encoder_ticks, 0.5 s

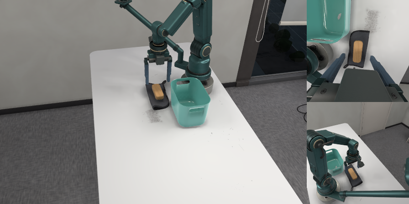R joints 22 1 130 0 50 -68, 159 -109 1020, 0 0 -100, 72 -70 0, 80. Camera 1017 433 1709, -65 -43 -62, -55 83 0
2301,2056,3525,2046,2611,1275,80

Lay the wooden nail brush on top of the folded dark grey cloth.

2301,1997,3426,2047,2770,1274,80
